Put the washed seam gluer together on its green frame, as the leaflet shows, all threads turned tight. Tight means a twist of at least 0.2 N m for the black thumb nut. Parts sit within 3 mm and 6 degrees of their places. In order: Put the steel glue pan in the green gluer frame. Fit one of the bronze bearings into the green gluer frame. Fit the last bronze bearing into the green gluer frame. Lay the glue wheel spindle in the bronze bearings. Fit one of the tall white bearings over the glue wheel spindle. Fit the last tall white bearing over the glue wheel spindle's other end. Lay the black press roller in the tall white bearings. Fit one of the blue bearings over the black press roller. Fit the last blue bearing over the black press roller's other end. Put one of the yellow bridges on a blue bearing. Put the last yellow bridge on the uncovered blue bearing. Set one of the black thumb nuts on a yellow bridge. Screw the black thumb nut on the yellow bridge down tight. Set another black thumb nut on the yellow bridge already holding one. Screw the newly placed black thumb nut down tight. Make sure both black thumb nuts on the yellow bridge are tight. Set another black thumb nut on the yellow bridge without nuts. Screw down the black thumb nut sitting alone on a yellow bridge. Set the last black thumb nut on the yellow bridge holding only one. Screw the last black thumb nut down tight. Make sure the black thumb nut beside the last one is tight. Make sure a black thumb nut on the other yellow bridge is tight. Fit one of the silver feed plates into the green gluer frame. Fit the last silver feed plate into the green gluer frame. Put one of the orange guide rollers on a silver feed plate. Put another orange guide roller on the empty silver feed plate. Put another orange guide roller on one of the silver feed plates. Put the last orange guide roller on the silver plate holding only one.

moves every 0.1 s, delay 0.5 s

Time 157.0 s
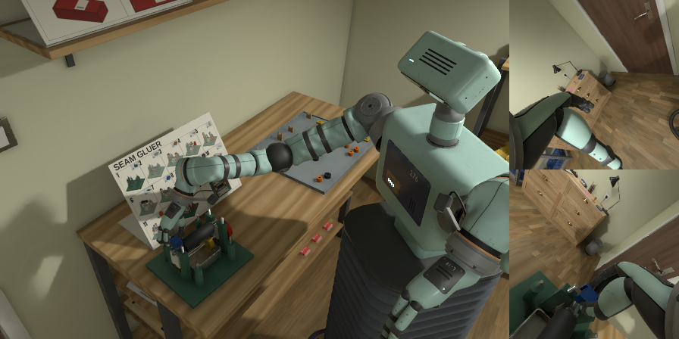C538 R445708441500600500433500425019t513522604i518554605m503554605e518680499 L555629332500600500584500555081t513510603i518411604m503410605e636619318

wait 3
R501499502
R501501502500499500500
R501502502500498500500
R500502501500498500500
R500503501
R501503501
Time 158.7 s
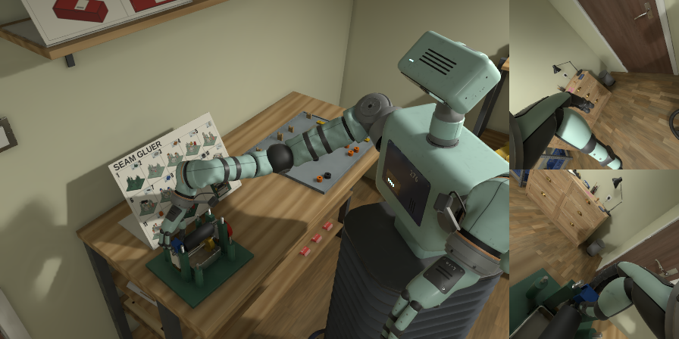C538 R445712442500600500435500424019t513522604i518554605m503554605e519681499 L555629332500600500584500555081t513510603i518411604m503410605e636619318

Rt500509498i499494498m500497499
Rt500501500i500499500m500499500
Rt500499500i500501500m500501500
Rt500498500i500502500m500502500
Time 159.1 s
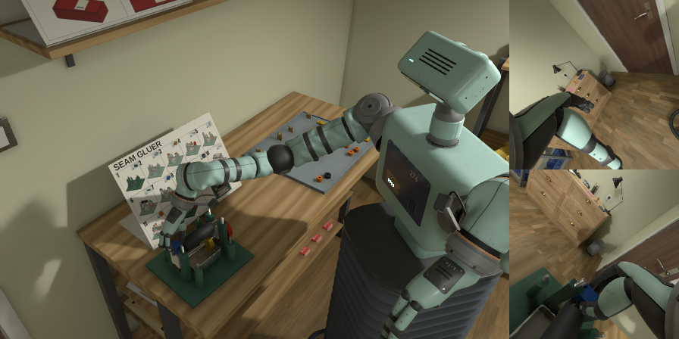C538 R445713442500600500435500424019t513522604i518554605m503554605e519681499 L555629332500600500584500555081t513510603i518411604m503410605e636619318

Rt500498500i500502500m500502500
Rt500497500i500502500m500503500
Rt500493500i500506500m500507500
Rt500492500
Rt500492500
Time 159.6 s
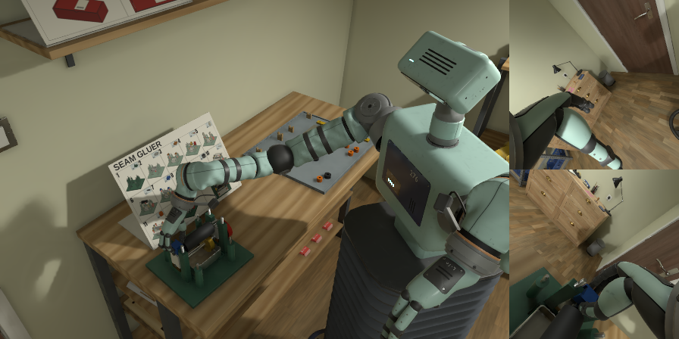C538 R445713442500600500435500424023t513520605i518556605m503556606e519681499 L555629332500600500584500555081t513510603i518411604m503410605e636619318

Rt500492500i500502500
Rt500491500
hold
hold
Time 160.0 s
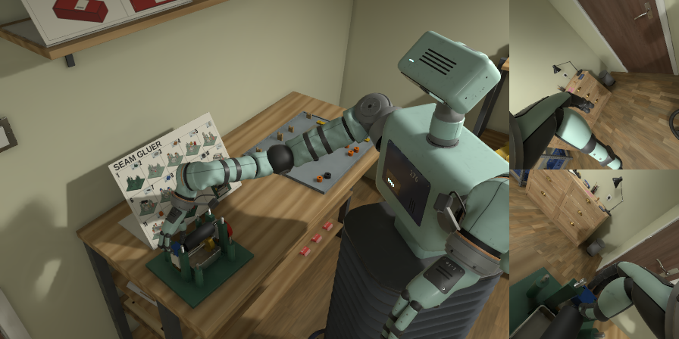C538 R445713441500600500435500424029t513519604i518561605m503561606e519681499 L555629332500600500584500555081t513510603i518411604m503410605e636619318

Rt499491501
Rt499491501
Rt499490501
hold
R502495503
R502488504t499489501
R503478507500501501500t499493500i500501500m500501500
R505469512500504501500t500503500
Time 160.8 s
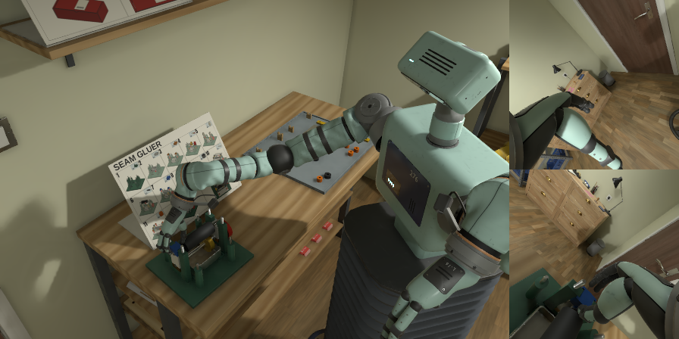C538 R445712441500600500435500424035t513516604i518564605m503564606e519681499 L555629332500600500584500555081t513510603i518411604m503410605e636619318

R510471523500508500500t501507500
R516481537500513499500
R520491547499517499500
R521496551500518500500e519518538
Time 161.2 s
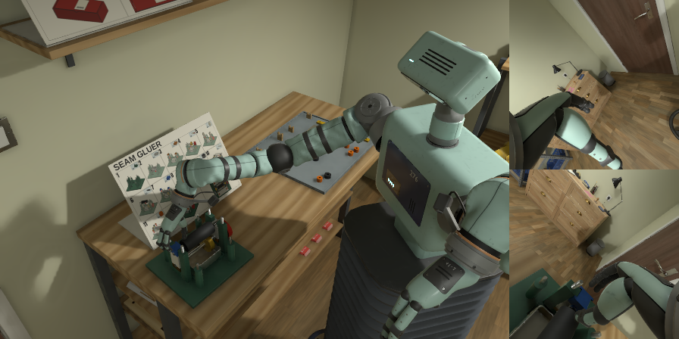C538 R446708443500600500435500424044t512507605i518564605m503564606e519680501 L555629332500600500584500555081t513510603i518411604m503410605e636619318

R522499551500518500500
R522500549500519499500
R521500549500519499500
R522500549500518499500
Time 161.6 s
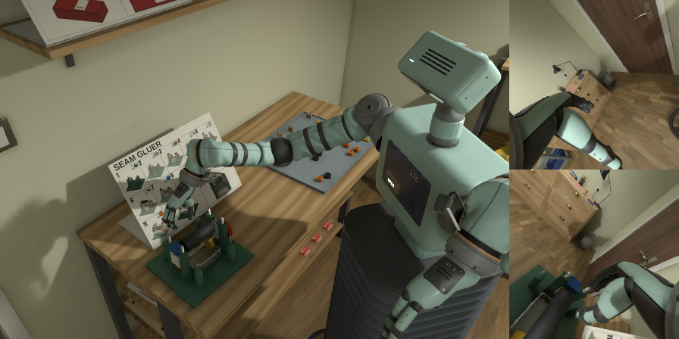C538 R452699457500600500421500438039t513513605i518564605m503565606e522684514 L555629332500600500584500555081t513510603i518411604m503410605e636619318

R523500549501518499500
R524501548501519499500e527505528
R525502547500519499500e529505526
R527503546500519499500e531503527
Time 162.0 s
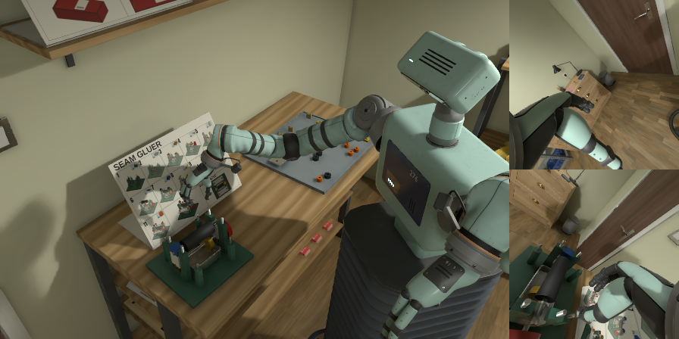C538 R461699479499600499407499463038t513514605i518564605m503565606e532689531 L555629332500600500584500555081t513510603i518411604m503410605e636619318

R528504545500519499500e532502526
R529504544500518499500e533501524
R530505543501518499500e535500521
R531505543501519499500e537500519
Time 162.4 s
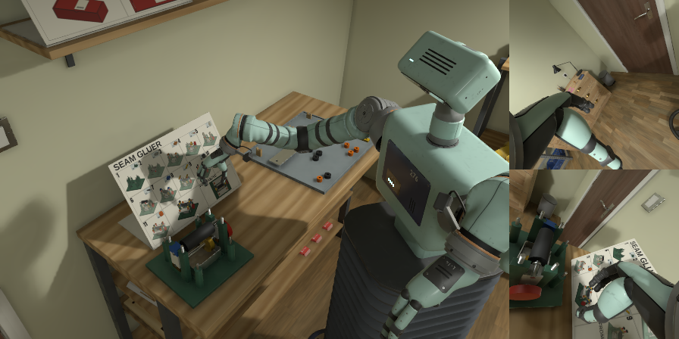C538 R471699500499600500401499490038t513514605i518564605m503565606e544692544 L555629332500600500584500555081t513510603i518411604m503410605e636619318

R533506542500519500500e539500516
R534507541500519500500e540501513
R535508540501519499500e540501510
R536508539501519499500e541502507
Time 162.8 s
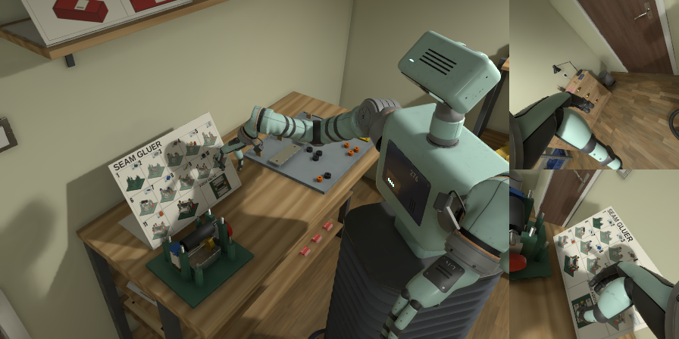C538 R484702519500600500402500518038t513514605i518564605m503565606e560692555 L555629332500600500584500555081t513510603i518411604m503410605e636619318

R537508539500519499500e542502503
R537509539500519499500
R537510538501519499500
R538509538501519499500
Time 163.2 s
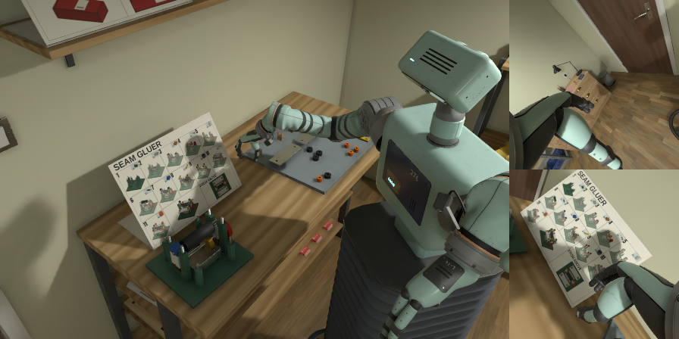C538 R496704535499600499409499542038t513514605i518564605m503565606e573693560 L555629332500600500584500555081t513510603i518411604m503410605e636619318

R538509539500519499500
R537509539500519500500
R537509538501519500500
R537510538501519499500
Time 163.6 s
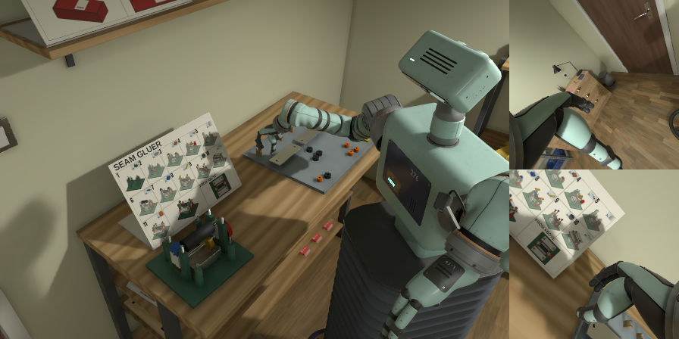C538 R514709554500600500427500568038t513514605i518564605m503565606e596694561 L555629332500600500584500555081t513510603i518411604m503410605e636619318

R537510538500519499500
R538509538500519499500
R538509538501519499500
R537509538501519500500
